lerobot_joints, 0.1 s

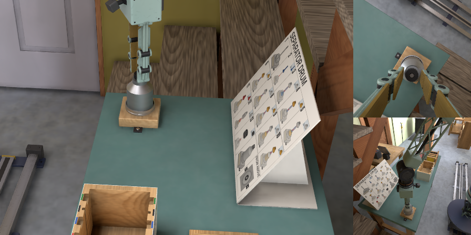R joints -37 45 102 0 34 -166, 656 478 160, 0 0 -100, -41 91 0, 44. Torso joints 145. Camera 783 -827 971, -1 80 -60, 100 4 3
{"j1.pos": -37.4, "j2.pos": 44.6, "j3.pos": 101.6, "j4.pos": -0.4, "j5.pos": 33.7, "j6.pos": -166.2, "grip.pos": 25, "t1.pos": 145.2}

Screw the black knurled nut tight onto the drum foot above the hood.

{"j1.pos": -37.4, "j2.pos": 44.6, "j3.pos": 101.6, "j4.pos": -0.3, "j5.pos": 33.7, "j6.pos": -167.9, "grip.pos": 25, "t1.pos": 145.2}
